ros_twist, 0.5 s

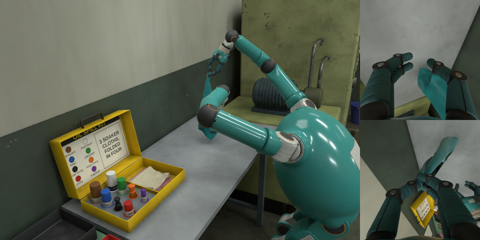R 583 -132 1287, 52 8 -85, -84 19 -50, 0, tips 0 -3 145, 12 1 146, -12 4 147. L 499 60 1034, 37 -9 -92, 93 1 38, 28, tips 0 23 145, 12 -23 146, -12 -22 146. Base. Camera -148 1312 1643, 52 -77 -37, -84 -53 -6

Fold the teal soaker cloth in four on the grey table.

right_twist: {linear: {x: 0.007, y: 0.008, z: 0.002}, angular: {x: 0.02, y: 0.00, z: -0.13}}
right_gripper: {position: 0.000}
right_thumb: {thumb_x: 0.000, thumb_y: 0.000, thumb_z: 0.000}
right_index: {index_x: 0.000, index_y: 0.000, index_z: 0.000}
right_middle: {middle_x: 0.000, middle_y: 0.000, middle_z: 0.000}
left_twist: {linear: {x: 0.002, y: -0.014, z: 0.001}, angular: {x: -0.16, y: -0.07, z: 0.13}}
left_gripper: {position: 0.028}
left_thumb: {thumb_x: 0.000, thumb_y: 0.000, thumb_z: 0.000}
left_index: {index_x: 0.000, index_y: 0.000, index_z: 0.000}
left_middle: {middle_x: 0.000, middle_y: 0.000, middle_z: 0.000}
cmd_vel: {linear: {x: 0.000, y: 0.000}, angular: {z: 0.000}}
